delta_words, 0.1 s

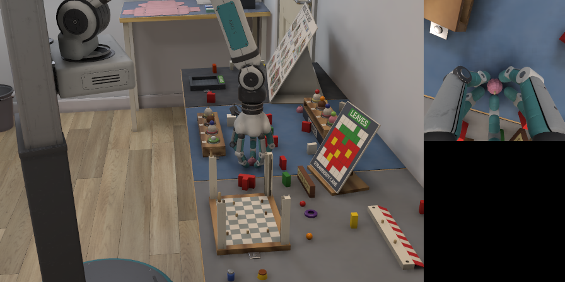R 96 741 1466, 0 100 0, 90 0 -43, 34, tips 0 -25 147, 24 -8 147, 15 20 146, -15 20 147, -24 -8 147. Base. Camera 756, -1 42 91, 100 3 0

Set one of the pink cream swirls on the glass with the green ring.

R right 0 close 6t500504500i496502500m497496500r502496500l505501500 B500500500
